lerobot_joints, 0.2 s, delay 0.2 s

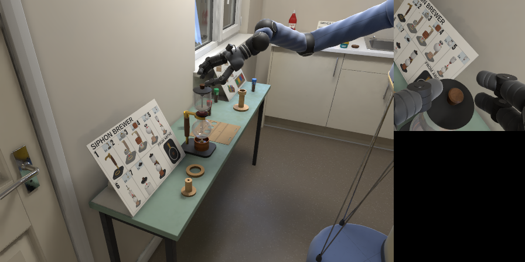R joints 57 24 -63 108 -44 -52 158, 862 162 367, 70 48 -53, 69 -64 33, 41, tips 0 -32 177, 15 30 178, -15 31 178. Torso joints 820. Base. Camera 423 1225 775, 36 -79 -50, -91 -41 0
{"j1.pos": 57.3, "j2.pos": 23.6, "j3.pos": -62.7, "j4.pos": 108.4, "j5.pos": -43.6, "j6.pos": -52.4, "j7.pos": 157.6, "grip.pos": 27, "thumb_x.pos": 0.0, "thumb_y.pos": -32.4, "thumb_z.pos": 176.6, "index_x.pos": 15.2, "index_y.pos": 30.4, "index_z.pos": 177.9, "middle_x.pos": -15.2, "middle_y.pos": 31.0, "middle_z.pos": 178.2, "t1.pos": 819.5, "forward.pos": 0.0, "left.pos": 0.0, "turn_left.pos": 0.0}

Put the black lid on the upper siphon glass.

{"j1.pos": 56.8, "j2.pos": 27.7, "j3.pos": -60.8, "j4.pos": 117.0, "j5.pos": -44.4, "j6.pos": -54.1, "j7.pos": 160.1, "grip.pos": 44, "thumb_x.pos": 0.0, "thumb_y.pos": -45.4, "thumb_z.pos": 176.5, "index_x.pos": 15.2, "index_y.pos": 43.5, "index_z.pos": 177.8, "middle_x.pos": -15.2, "middle_y.pos": 44.2, "middle_z.pos": 178.1, "t1.pos": 818.9, "forward.pos": 0.0, "left.pos": 0.0, "turn_left.pos": 0.0}
